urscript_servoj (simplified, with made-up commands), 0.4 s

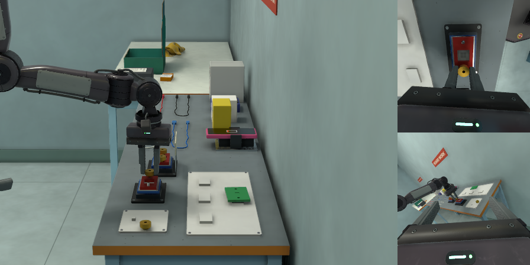R joints -46 69 -18 112 9 45 -124, 306 -184 249, 51 86 -7, 76 -49 -44, 110. L joints 0 -1 23 84 1 -83 76, 415 364 52, 0 -1 -100, -99 -17 0, 24. Torso joints 930. Base. Camera 963 -1161 651, -25 92 -29, 96 26 0
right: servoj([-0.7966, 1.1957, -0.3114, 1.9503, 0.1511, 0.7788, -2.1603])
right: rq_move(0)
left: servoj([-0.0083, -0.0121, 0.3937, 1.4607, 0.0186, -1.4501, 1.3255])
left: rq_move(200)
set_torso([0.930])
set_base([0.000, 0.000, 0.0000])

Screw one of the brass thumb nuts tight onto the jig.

left: servoj([-0.0095, -0.0071, 0.3960, 1.4616, -0.0142, -1.4525, 1.2857])
left: rq_move(254)
